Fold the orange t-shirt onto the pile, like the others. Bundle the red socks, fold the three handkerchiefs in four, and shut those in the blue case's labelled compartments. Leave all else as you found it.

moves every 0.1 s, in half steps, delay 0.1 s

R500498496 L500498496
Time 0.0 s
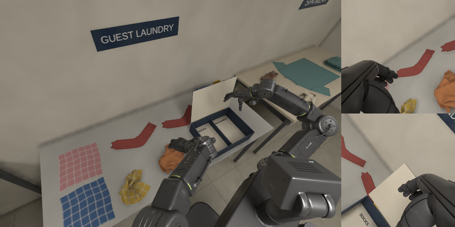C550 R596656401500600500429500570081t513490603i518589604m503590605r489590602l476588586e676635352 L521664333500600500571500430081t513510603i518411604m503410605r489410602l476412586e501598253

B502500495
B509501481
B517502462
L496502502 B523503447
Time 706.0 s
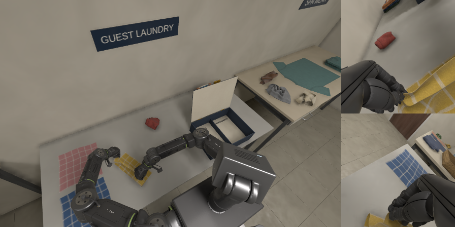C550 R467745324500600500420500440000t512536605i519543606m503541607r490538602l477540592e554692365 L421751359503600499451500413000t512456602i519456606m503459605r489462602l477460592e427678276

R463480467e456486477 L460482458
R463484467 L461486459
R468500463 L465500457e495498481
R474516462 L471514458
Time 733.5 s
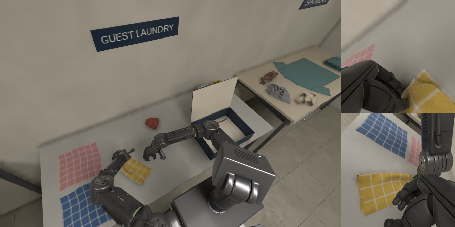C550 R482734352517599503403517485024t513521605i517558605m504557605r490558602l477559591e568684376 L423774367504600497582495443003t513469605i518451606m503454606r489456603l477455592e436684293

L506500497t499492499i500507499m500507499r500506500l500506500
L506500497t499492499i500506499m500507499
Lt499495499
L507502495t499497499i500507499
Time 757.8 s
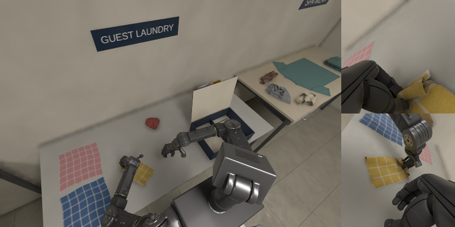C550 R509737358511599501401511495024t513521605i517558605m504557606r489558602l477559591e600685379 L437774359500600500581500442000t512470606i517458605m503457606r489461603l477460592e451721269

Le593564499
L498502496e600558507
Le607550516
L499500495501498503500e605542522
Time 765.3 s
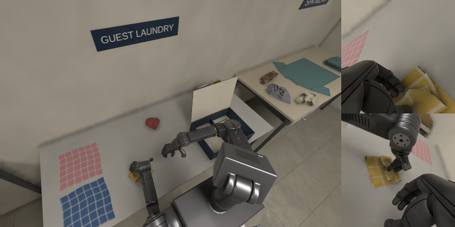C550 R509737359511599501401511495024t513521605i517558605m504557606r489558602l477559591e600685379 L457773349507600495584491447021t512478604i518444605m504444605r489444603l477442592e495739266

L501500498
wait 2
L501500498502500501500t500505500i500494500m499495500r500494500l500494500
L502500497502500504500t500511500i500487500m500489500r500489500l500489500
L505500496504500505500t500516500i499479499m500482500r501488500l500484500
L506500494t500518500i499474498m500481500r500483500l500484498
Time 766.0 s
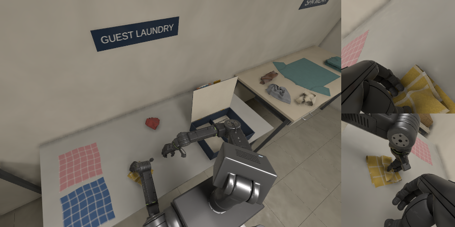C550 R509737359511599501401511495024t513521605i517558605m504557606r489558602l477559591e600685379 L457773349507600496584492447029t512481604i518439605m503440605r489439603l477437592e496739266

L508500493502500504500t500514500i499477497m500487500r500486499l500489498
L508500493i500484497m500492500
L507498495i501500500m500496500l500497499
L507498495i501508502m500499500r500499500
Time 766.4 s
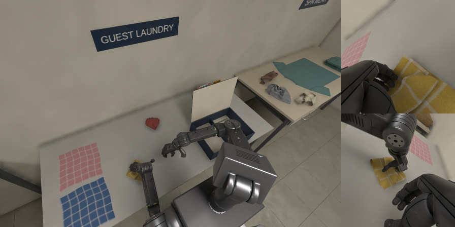C550 R509737359511599501401511495024t513521605i517558605m504557606r489558602l477559591e600685379 L458773348504600497584495447071t512500605i517411603m503420605r489421602l477421590e497739264

L507498495502500501500i501510503m500501500
L508500493
L507500492
L507500492m500501500
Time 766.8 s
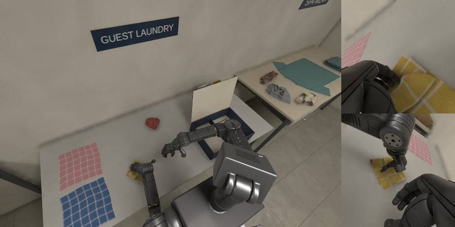C550 R509737359511599501401511495024t513521605i517558605m504557606r489558602l477559591e600685379 L459773347504600498585496447068t512500604i518420605m503420605r489421602l477420590e498739263

L506498494501500503500
L507498495
L507498495
L507500492
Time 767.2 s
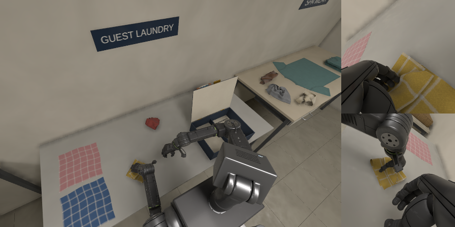C550 R509737359511599501401511495024t513521605i517558605m504557606r489558602l477559591e600685379 L460773346503600498585497447067t512500604i518421606m503421605r489421602l477420590e499739262

hold
L502500497
hold
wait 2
L501494498t500497500i500502500m500503500r500503500l500502501
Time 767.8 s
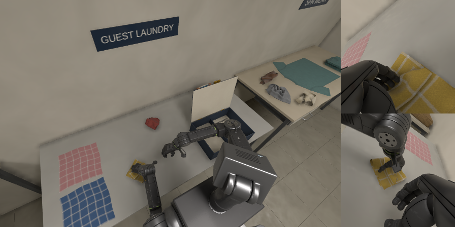C550 R509737359511599501401511495024t513521605i517558605m504557606r489558602l477559591e600685379 L461773346502600498585497447067t512500604i518421606m503421605r489421602l477420590e499739261

L501488498t500491500i500507500m500509500r500509500l500508502
L501484498t500488500i500511500m500512500r500512500l500511502
L499482497t500488500i500511500m500512500r500512500l500511501
L498482499t500489500i500511500m500512500r500512500l500511500
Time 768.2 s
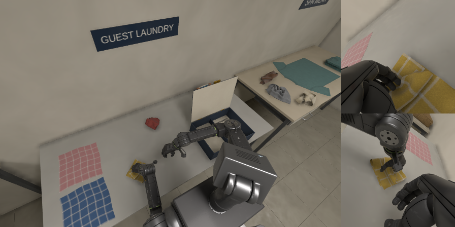C550 R509737359511599501401511495024t513521605i517558605m504557606r489558602l477559591e600685379 L461771346502600498585497447046t512490605i518431606m503432605r489432602l477431592e499739262

L495482501500498500500t500490500i500512500m500512500r500512500l500510500
L491484504500496500500t500490500i500512500m500512500r500512500l500511500
L488486505502494501500t500490500i500509500m500505500r500505500l500504500e505498519
L484488507502492501500t500494500i500507500m500505500r500505500l500505500e508498523
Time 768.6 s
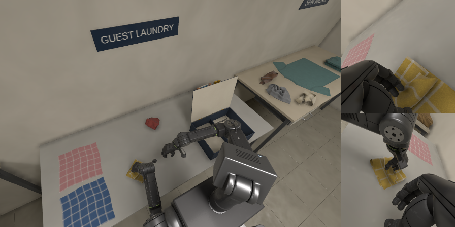C550 R509737359511599501401511495024t513521605i517558605m504557606r489558602l477559591e600685379 L460768347502600498586497448021t513478605i518444606m503446605r489445602l477443592e499739263

L484490507502492501500t500496500e509498524
L483492509501492503500t500499500m500501500r500505500l500505500e506496526
L483492509501492503500t501494498i499504498m500502499r500501500l500502500e504496525
L482492511501490503500t500498500i500500499m500501500e504496525
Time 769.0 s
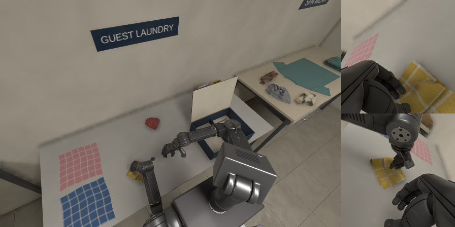C550 R509737359511599501401511495024t513521605i517558605m504557606r489558602l477559591e600685379 L457767349501600499588498453014t513474604i518449605m503447605r489449602l477447592e501739267

L483492509502490501500e502496524
L483492509502492501500i500498501e502494524
L483490509502492501500e500494523
L483492509501492503500e500494523
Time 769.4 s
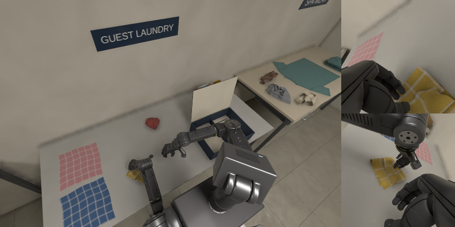C550 R509737359511599501401511495024t513521605i517558605m504557606r489558602l477559591e600685379 L454766350501600500590499457012t513473605i518448605m503448605r489448602l477447592e501738270

L484492507499492502500e499496522
L485492505499492502500e500496521
L488494505
hold
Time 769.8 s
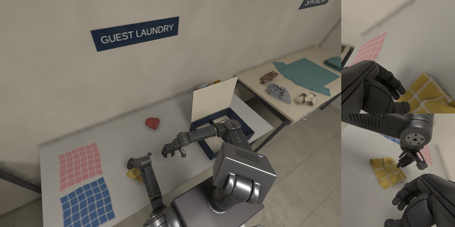C550 R509737359511599501401511495024t513521605i517558605m504557606r489558602l477559591e600685379 L451764352500600499592500462012t513473605i517448605m503449605r489448602l477447592e501737275

hold
L498498499502500501500
hold
L501498498
hold
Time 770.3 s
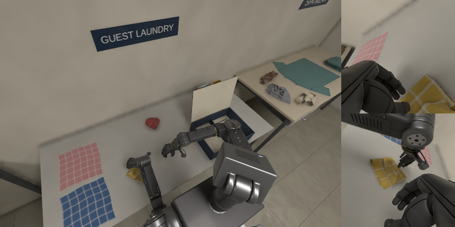C550 R509737359511599501401511495024t513521605i517558605m504557606r489558602l477559591e600685379 L450764352500600500592500462012t513473605i517448605m503449605r489448602l477447592e501737275

hold
L495514497499500497500e483500497
L490528497499500495500e470502492
L489536496e464502491
L490534497498500496500e468502491
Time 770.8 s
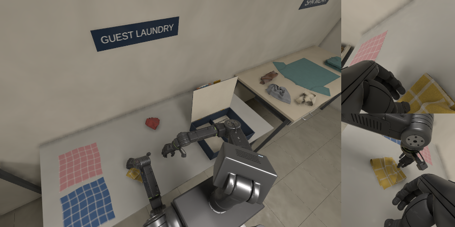C550 R509737359511599501401511495024t513521605i517558605m504557606r489558602l477559591e600685379 L450766352501600499593499462012t513473605i517448605m503449605r489448602l477447592e499737274

L495526497499500497500e473500491
L498520496e479500492
L499516497e485500494
L501514498
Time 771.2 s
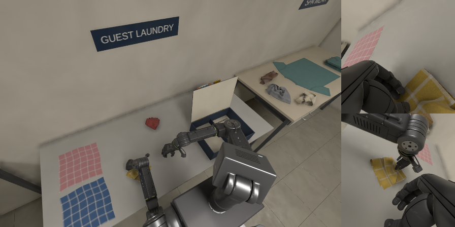C550 R509737359511599501401511495024t513521605i517558605m504557606r489558602l477559591e600685379 L449772352503600498592497462012t513473605i517448605m503449605r489448602l477447592e494737272

L501510498
hold
hold
Lm500499500
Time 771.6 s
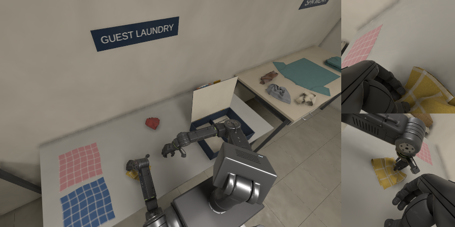C550 R509737359511599501401511495024t513521605i517558605m504557606r489558602l477559591e600685379 L449774352503600499592497462012t513473605i517449605m503448605r489448602l477447592e494738272

hold
Lt500502500i501497500m500497500r500498500l500497500
L505500496t500508500i501490500m500490500r500492500l501492500
L511500493501500503500t500514500i501484500m500485500r500490500l500488500
L517500491t500515499i500483499m500484500r500490500
L516500493t500507500i500487499m500488500
L512500495t500501500m500492500
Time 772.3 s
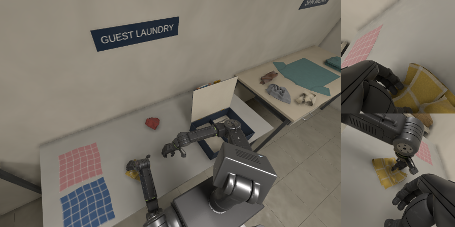C550 R509737359511599501401511495024t513521605i517558605m504557606r489558602l477559591e600685379 L451774351502600499592498462040t513486604i518434605m503434604r489438602l477435592e495738270

Lt500495500r500501500l500500499
Lt500491499i499504501m500502501l500502500
Lt501487498i499508501m500505501
Lm500505500
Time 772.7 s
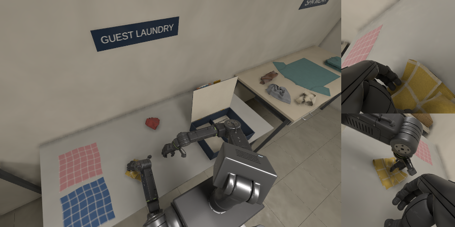C550 R509737359511599501401511495024t513521605i517558605m504557606r489558602l477559591e600685379 L452774351502600499592498462041t513483604i518430604m503430604r489437602l477435592e496738270

Li500505500m500504500
Li500504500m500504500r500502500l500502500
Lt499500500i500502500r500503500
Lt499502501i500501500l500503500
Lr500503500
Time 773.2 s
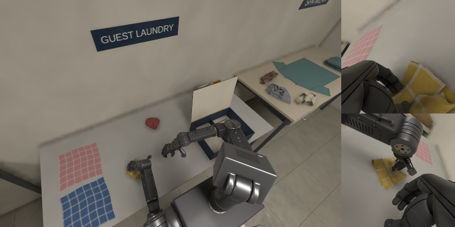C550 R509737359511599501401511495024t513521605i517558605m504557606r489558602l477559591e600685379 L452774351502600499592498462023t513473603i517439605m503436605r489440602l476438592e496738270

Lt500503501l500502500
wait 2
L505500496t500504501i500497501m500499501r500498500l500498500
L510500494t499512502i500492501m500493501r500490501l501493500e493500492
L516500493502500501500t500520501i500487501m500488501r500483500l500486500e495502488
L517500491t500519500i500487500m500489500r500484500l501486499
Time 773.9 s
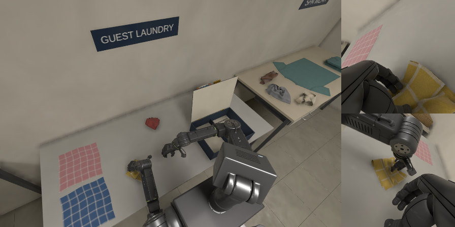C550 R509737359511599501401511495024t513521605i517558605m504557606r489558602l477559591e600685379 L453774350501600499593498462036t513482605i517434606m503433605r489437603l477436592e495738269

L513500494i500489499m500491500
Li500492498m500493499l500495498
Li500498499
Li500501500
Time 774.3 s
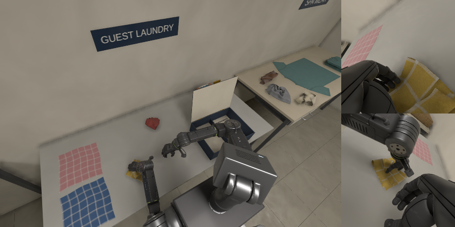C550 R509737359511599501401511495024t513521605i517558605m504557606r489558602l477559591e600685379 L455774350501600500593499462063t513498605i517422605m503422605r489424602l477424591e496739268

hold
Lm500499501
Lm500500501
hold
Lm500501501
L502500497t500505500i500495500m500496500r500495500l500494498
L507500495t500510499i500491500m500489500r500490500l499489495
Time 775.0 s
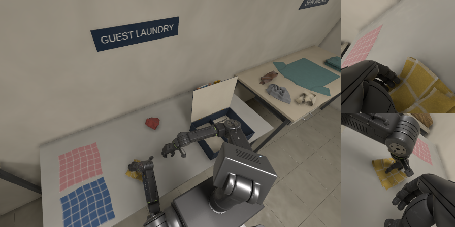C550 R509737359511599501401511495024t513521605i517558605m504557606r489558602l477559591e600685379 L455773350501600500592499462064t513499605i517422605m503421605r489423603l477424591e496739268

L513500494t500512499i500491500m501484499r500488500l500490496
L516500493i500492499m501485499r500491499
L514500492500500500500m501490499l500495497
L510500494m500495499
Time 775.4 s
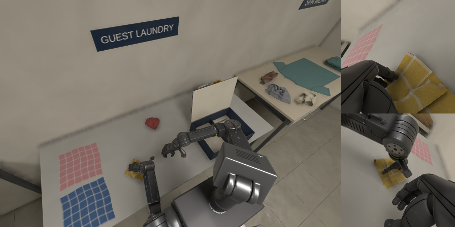C550 R509737359511599501401511495024t513521605i517558605m504557606r489558602l477559591e600685379 L457774349501600500592499462081t513510603i517412605m504404605r489411602l477414587e497739266

Lm499500500
Lm499505501
Lm500507501
Lm500506501
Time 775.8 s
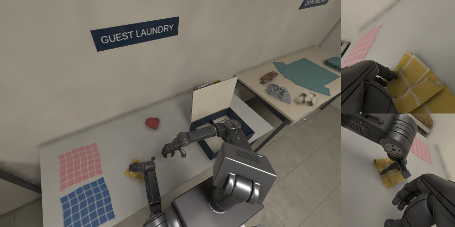C550 R509737359511599501401511495024t513521605i517558605m504557606r489558602l477559591e600685379 L458774348501600500592499462081t513511603i517412605m503405605r489410602l477412585e498739266

Lm500505500
hold
Lm500503500
hold
hold
Lm500501501
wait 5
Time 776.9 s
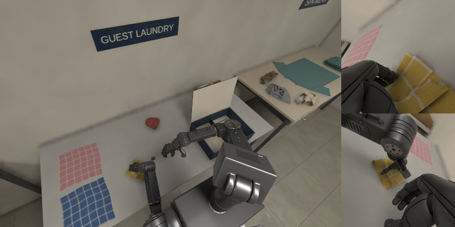C550 R509737359511599501401511495024t513521605i517558605m504557606r489558602l477559591e600685379 L458774348501600500592499462081t513511603i517412605m503411604r489410602l477412585e498739266

hold
hold
hold
hold
hold
hold
Lm500501500
hold
hold
hold
hold
hold
hold
Lm500500501
hold
hold
Lm500501500
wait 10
Lm500501499
hold
hold
hold
L501488498t500492502i500503501m500505501r500504500l500502501e508498507
L501478498t500490502i500508501m500510501r500510500l500506504e519498511
L502468497500502500500t500491501i500512501m500512501r500513500l500509505e529498514
L502466497500506500500t500495500m500505500r500506500l500507504e528498512
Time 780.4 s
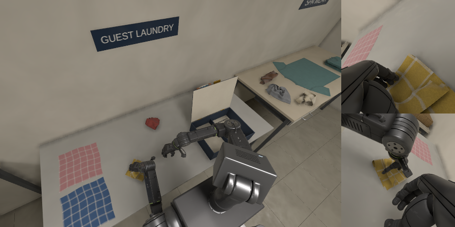C550 R509737359511599501401511495024t513521605i517558605m504557606r489558602l477559591e600685379 L458771348501600500592499462070t513502605i517420607m503419605r489419602l477417588e501739267

L505470496500518500500t500497500m500505500r500504500l500505502e507500495
L506474494502530501500t500497500i500498499l500503501e483502481
L508478493502538501500m500501500e470504469
L509482492502540501500t500492500i500501500m500502500e468504468
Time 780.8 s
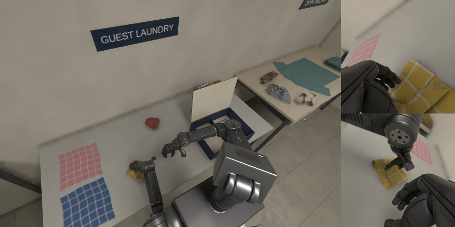C550 R509737359511599501401511495024t513521605i517558605m504557606r489558602l477559591e600685379 L459766348500600500586500448063t513499605i517423606m503424605r489423602l477422591e500739265

L511484493500540500500t500499500i500499500m500501500e469502470
L511486493500540500500t500495500i500502500m500502500e468502472
L511484493500540500500t500503500i500500499m500499500e463500472
L509484492500540500500m500499500e449498468
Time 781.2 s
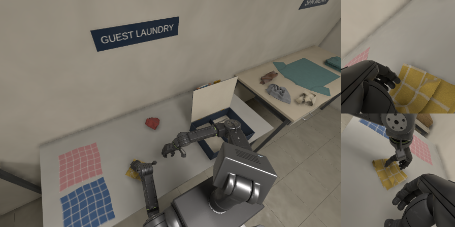C550 R509737359511599501401511495024t513521605i517558605m504557606r489558602l477559591e600685379 L460764347500600500573500431058t513495605i517424606m503425605r489423602l477422591e496739260

L509486492500540500500m500499500e434492466
L509488492500540500500e435490469
L509490492501540498500
L511492493501540498500
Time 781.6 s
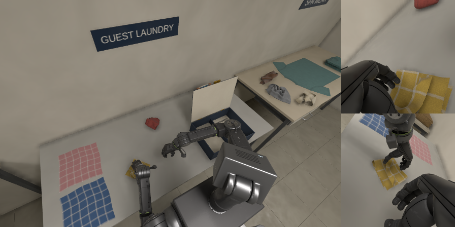C550 R509737359511599501401511495024t513521605i517558605m504557606r489558602l477559591e600685379 L462761346499600500554500416061t513497605i517424605m503424605r489423602l477422591e486738255

L510496494501540498500
L508500493501540498500
L508502493501540498500
L508502493500540500500
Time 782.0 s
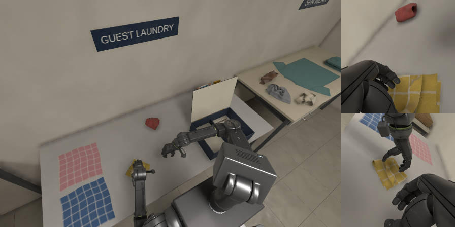C550 R509737359511599501401511495024t513521605i517558605m504557606r489558602l477559591e600685379 L464761345500600500528500404061t513497605i517424605m503424605r489423602l477422591e477736250

L508502493502540501500
L508502493501540498500
L508502493501540498500
L508502493501540498500
